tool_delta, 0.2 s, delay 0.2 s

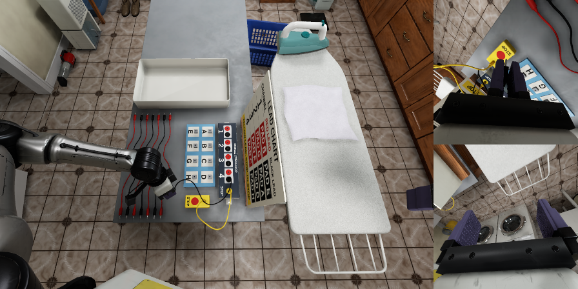R 416 373 19, 0 100 0, 96 0 -30, 94. L -166 693 90, 18 93 -33, -50 37 78, 11. Head 17 69. Camera 849, 0 93 36, 100 0 0

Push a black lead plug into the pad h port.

R500500500500500500500 L446523509488457523489 E501500
